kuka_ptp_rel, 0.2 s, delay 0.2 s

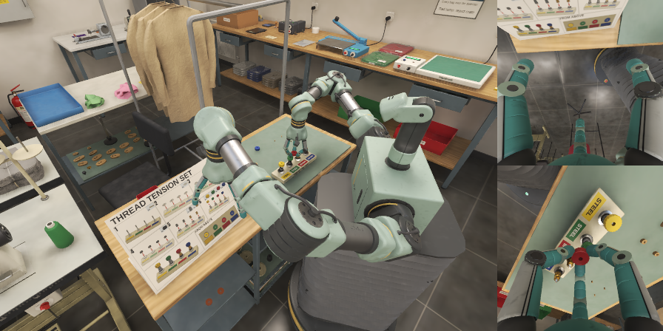R joints 122 63 -109 134 -107 105 -121, 341 -282 927, 1 1 -100, 91 -41 0, 21, tips 0 -18 146, 16 9 146, -16 9 146. L joints 129 32 -103 78 -108 133 -98, 503 214 1125, 0 0 -100, -9 -100 0, 142, tips 0 82 147, 71 -41 147, -71 -41 147. Torso joints 251. Base. Camera 306 666 1664, 20 -73 -66, -97 -24 -3

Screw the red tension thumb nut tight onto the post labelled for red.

R: PTP_REL {A1 -0.25, A2 2.09, A3 -1.34, A4 0.42, A5 -1.68, A6 -0.52, A7 -9.26}
R: GRIP(6.4)
L: PTP_REL {A1 -0.02, A2 -0.03, A3 -0.02, A4 -0.06, A5 0.00, A6 -0.01, A7 -0.04}
